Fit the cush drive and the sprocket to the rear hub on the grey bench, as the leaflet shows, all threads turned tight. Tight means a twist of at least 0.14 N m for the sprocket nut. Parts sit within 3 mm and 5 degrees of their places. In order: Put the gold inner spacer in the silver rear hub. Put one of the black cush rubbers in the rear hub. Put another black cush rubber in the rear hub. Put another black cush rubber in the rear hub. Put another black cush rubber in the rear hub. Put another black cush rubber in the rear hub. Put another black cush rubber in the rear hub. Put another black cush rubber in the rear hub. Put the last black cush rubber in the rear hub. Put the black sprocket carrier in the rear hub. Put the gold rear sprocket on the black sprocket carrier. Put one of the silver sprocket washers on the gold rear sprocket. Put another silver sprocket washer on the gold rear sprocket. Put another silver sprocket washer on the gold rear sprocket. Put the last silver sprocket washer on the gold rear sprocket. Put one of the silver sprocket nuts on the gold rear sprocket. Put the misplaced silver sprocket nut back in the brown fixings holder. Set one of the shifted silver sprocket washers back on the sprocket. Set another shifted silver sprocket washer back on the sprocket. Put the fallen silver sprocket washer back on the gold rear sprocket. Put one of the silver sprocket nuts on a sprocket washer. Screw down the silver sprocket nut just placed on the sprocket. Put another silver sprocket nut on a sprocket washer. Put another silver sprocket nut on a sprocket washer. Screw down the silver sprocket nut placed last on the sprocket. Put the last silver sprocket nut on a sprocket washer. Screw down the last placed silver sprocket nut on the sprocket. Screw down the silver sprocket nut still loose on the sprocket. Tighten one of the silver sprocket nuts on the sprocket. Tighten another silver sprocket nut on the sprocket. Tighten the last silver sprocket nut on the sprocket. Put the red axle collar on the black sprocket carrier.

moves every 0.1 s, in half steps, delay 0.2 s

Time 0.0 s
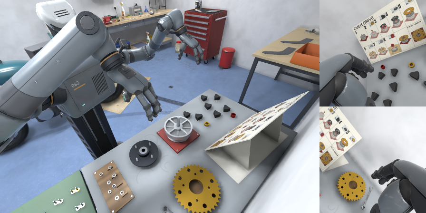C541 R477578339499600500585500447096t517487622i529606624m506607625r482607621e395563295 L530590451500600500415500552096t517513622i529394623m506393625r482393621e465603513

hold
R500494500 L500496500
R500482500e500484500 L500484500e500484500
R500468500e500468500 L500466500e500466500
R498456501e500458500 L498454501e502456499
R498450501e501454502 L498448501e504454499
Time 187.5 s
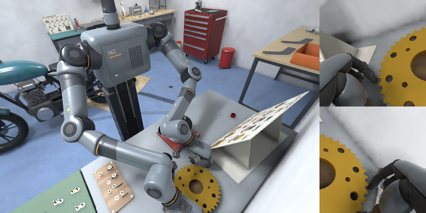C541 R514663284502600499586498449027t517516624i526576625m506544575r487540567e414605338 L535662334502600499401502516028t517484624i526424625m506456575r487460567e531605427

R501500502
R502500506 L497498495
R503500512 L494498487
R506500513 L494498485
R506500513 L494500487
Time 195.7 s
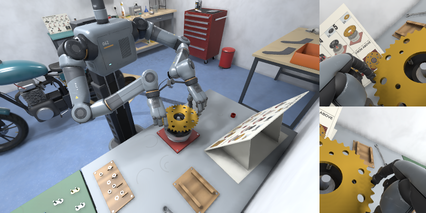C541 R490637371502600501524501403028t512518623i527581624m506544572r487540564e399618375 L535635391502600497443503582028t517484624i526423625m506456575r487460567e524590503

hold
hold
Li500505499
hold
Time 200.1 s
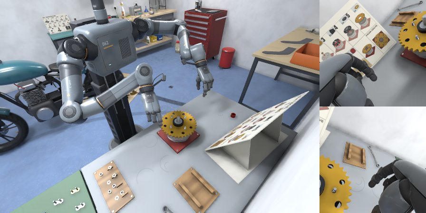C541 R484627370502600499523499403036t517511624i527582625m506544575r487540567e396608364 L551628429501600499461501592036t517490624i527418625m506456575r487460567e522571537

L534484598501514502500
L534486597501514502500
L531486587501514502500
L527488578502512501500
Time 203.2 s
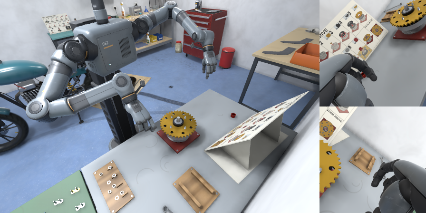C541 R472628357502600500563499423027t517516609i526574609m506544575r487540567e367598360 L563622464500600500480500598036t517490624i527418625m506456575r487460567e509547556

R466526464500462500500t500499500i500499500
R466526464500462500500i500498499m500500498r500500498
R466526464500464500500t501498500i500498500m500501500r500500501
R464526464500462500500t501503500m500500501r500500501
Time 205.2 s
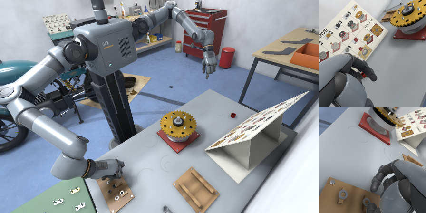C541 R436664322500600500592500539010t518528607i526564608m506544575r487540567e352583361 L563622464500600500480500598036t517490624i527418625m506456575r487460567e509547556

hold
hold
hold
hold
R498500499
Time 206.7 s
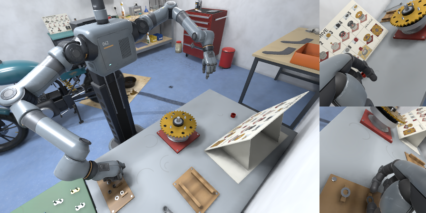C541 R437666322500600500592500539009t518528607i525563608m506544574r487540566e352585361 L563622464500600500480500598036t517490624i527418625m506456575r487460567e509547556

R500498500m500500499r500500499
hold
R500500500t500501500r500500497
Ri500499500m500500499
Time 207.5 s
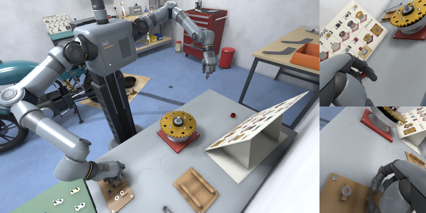C541 R437666322500600500592500539007t518530607i525562608m506544571r487540564e352585361 L563622464500600500480500598036t517490624i527418625m506456575r487460567e509547556

Rt500504501i500496501m500500504
Ri500496501
Rt499503501i499496501
Rt500499500i500499500
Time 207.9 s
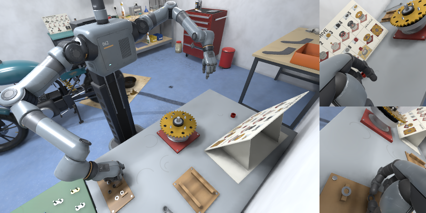C541 R437666322500600500592500539002t518533607i525559609m506544575r487540566e352585361 L563622464500600500480500598036t517490624i527418625m506456575r487460567e509547556

R499504498t500501498i500497498m500500498r500500499
R499504498t501503497i500497497m500500497r500500497
Rt500504498i499496498
Rm500500497r500500497
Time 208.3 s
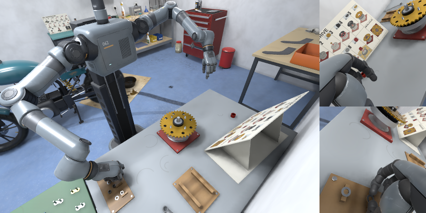C541 R437666322500600500592500539002t518532607i525557609m506544574r487540565e352585361 L563622464500600500480500598036t517490624i527418625m506456575r487460567e509547556

Rm500500497r500500497
Rm500500497
R500504500m500500497r500500497
hold
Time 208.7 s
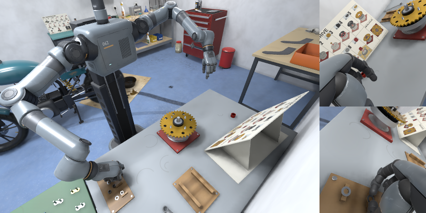C541 R437666322500600500592500539002t517532607i525557609m506544570r487540562e352585361 L563622464500600500480500598036t517490624i527418625m506456575r487460567e509547556

Rm500500497r500501498
hold
R500502500
Rt501504499m500501498r500501499
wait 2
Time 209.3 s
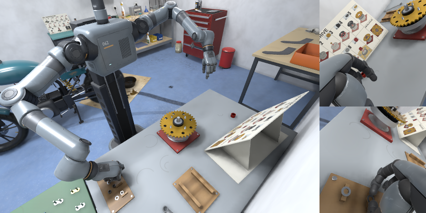C541 R437666322500600500592500539002t517532607i525557609m506544566r487541559e352585361 L563622464500600500480500598036t517490624i527418625m506456575r487460567e509547556

R500490500
R501476502
R513458509500506500500
R526448522500514500500
R550452539500524500500
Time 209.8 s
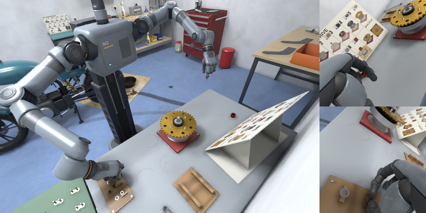C541 R437664322500600500592500539002t517532608i525557609m506545565r487542558e352583361 L563622464500600500480500598036t517490624i527418625m506456575r487460567e509547556

R570462552500532500500
R577466558499536498500
R577468558501536498500
R578470560502536499500
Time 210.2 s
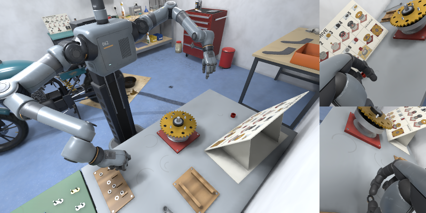C541 R447654330499600500597501523002t517532608i525557609m506545565r487542558e350577360 L563622464500600500480500598036t517490624i527418625m506456575r487460567e509547556

R577468558499536498500
R578466560499538498500
R577466558499538498500
R577468556499538498500
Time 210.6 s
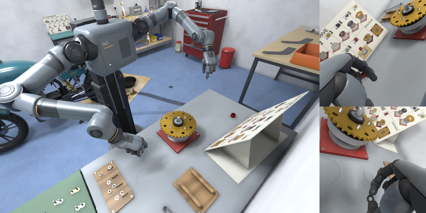C541 R464647342499600500600501496002t517532608i525557609m506545565r487542558e354581359 L563622464500600500480500598036t517490624i527418625m506456575r487460567e509547556

R579470558500538500500
R579470558500536500500
R577472558499536498500
R575476557499534498500
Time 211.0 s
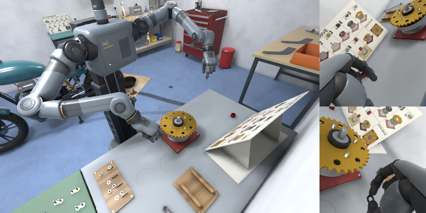C541 R481640355500600500595500468002t517532608i525557609m506545565r487542558e368596359 L563622464500600500480500598036t517490624i527418625m506456575r487460567e509547556

R565486551500530500500
R547504535500522500500
R524518519500512500500t502505498
R508516506
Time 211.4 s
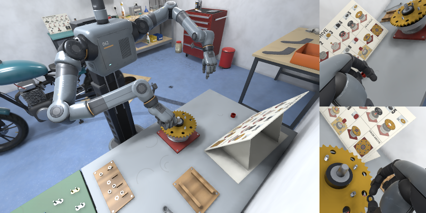C541 R497635368500600500584500445002t517532608i525557609m506545565r487542558e389606362 L563622464500600500480500598036t517490624i527418625m506456575r487460567e509547556

hold
hold
hold
R501500502
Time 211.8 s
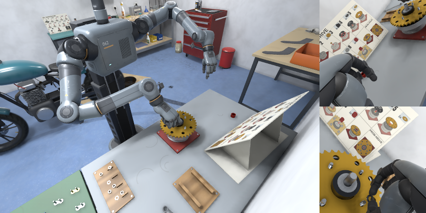C541 R500638370500600500580500441002t518532608i525557609m506545565r487542558e394608364 L563622464500600500480500598036t517490624i527418625m506456575r487460567e509547556

R501504502
R499510502498500501500
R499512502
R501510502
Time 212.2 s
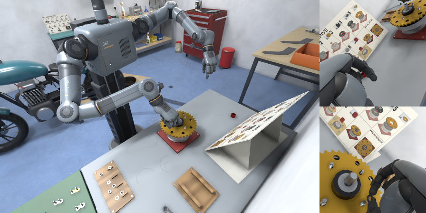C541 R501639370500600500580500441002t518532608i525557609m506545565r487542558e394608364 L563622464500600500480500598036t517490624i527418625m506456575r487460567e509547556

R501510502
R501512502498500501500
R501512502
R500510500
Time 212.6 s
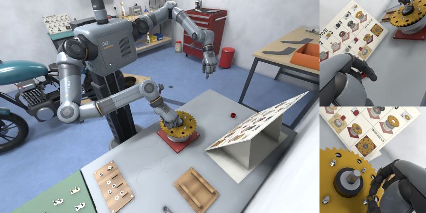C541 R501641371500600499580500441002t518532608i525557609m506545565r487542558e393609365 L563622464500600500480500598036t517490624i527418625m506456575r487460567e509547556

R500508500
hold
hold
hold
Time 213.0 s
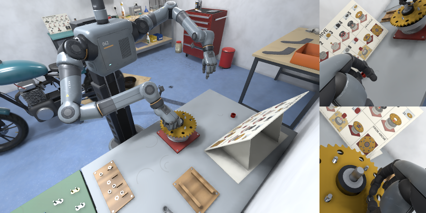C541 R501643371500600498580499441002t518532608i525557609m506545565r487542558e393609365 L563622464500600500480500598036t517490624i527418625m506456575r487460567e509547556

Rt501502499i500498499
Rt500501500i500499500
Rt500499500i500501500
Rt500498500i500502500
Rt500497500i500503500
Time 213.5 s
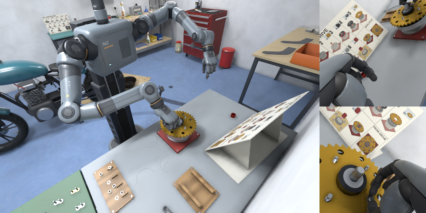C541 R501643371500600498580499441003t518532608i525557609m506545565r487542558e393609365 L563622464500600500480500598036t517490624i527418625m506456575r487460567e509547556

Rt500496500i501506500m500499503r500499503
Rt500498500m500500506r500499505
Ri500503500m500500506r500499506
Rt500501500m500500506r500499505
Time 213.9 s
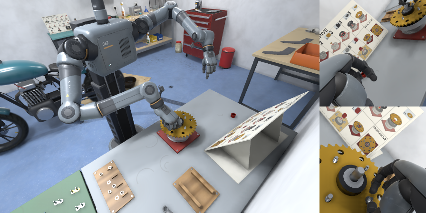C541 R501643371500600498580499441007t518529608i525562609m506544566r487541560e393609365 L563622464500600500480500598036t517490624i527418625m506456575r487460567e509547556

Rm500499505
Rr500500502
hold
Rr500500501
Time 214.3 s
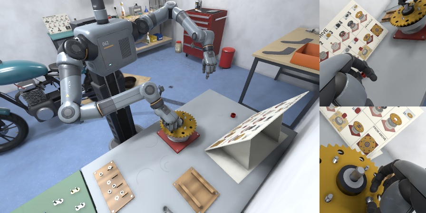C541 R501643371500600498580499441008t518529608i525563609m506544574r487540565e393609365 L563622464500600500480500598036t517490624i527418625m506456575r487460567e509547556

R498488501t499498500i500501500
R498464501
R495438497500498500500e506478482
R485420491500494500500e498468476
R466432482500486500500
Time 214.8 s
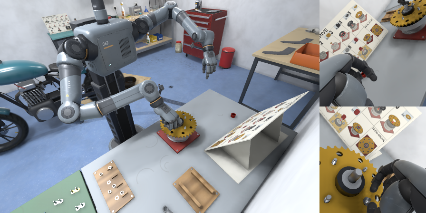C541 R500638371500600498581499441009t517528608i526564609m506543575r487540567e394607363 L563622464500600500480500598036t517490624i527418625m506456575r487460567e509547556

R440474468502472501500
R422510456502464501500
R417528454500464500500
R417534454500462500500
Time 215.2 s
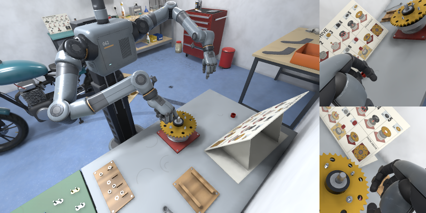C541 R491628366500600499589500454010t517528608i526564609m506543575r487540567e379601359 L563622464500600500480500598036t517490624i527418625m506456575r487460567e509547556

R418534456500462500500
R420534457500464500500
R418536456501462502500
R417536454502462501500
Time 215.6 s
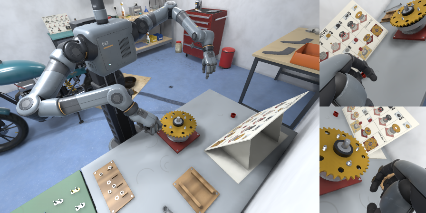C541 R475634357500600499597499477010t517528608i526564609m506543575r487540567e361593360 L563622464500600500480500598036t517490624i527418625m506456575r487460567e509547556

R417536454502462501500
R417536454501464502500
R419536453500464500500
R420534455500462500500
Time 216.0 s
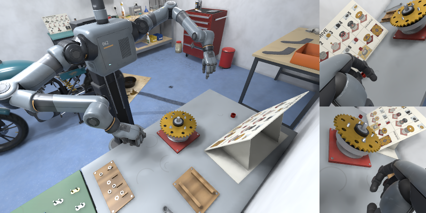C541 R457642347500600500600500506010t517528608i526564609m506543575r487540567e347577362 L563622464500600500480500598036t517490624i527418625m506456575r487460567e509546556

R418534456501460502500
R425544460502464501500
R437560467502470499500
R455566477501478502500
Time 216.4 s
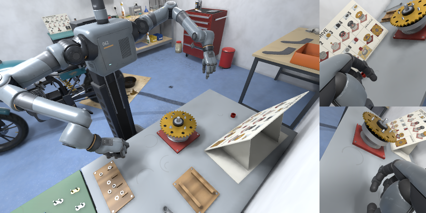C541 R439649336500600499594500533010t517528608i526564609m506543575r487540567e343572364 L563622464500600500480500598036t517490624i527418625m506456575r487460567e509546556

R479558489
R495538497
R501518502
hold
